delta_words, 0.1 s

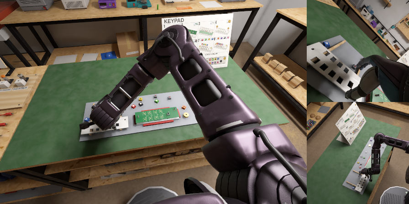R -167 506 302, 1 100 0, -17 0 99, 67, tips 13 0 104, 20 79 106, 5 79 106, -8 34 55, -18 33 50. Base. Head -24 52. Camera 557, 0 78 62, 100 0 0

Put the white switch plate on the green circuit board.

R left 34 near 8 tipaway 0 close 1t500500500i500500500m500500500r500500499l500500500 B500500500 E501500
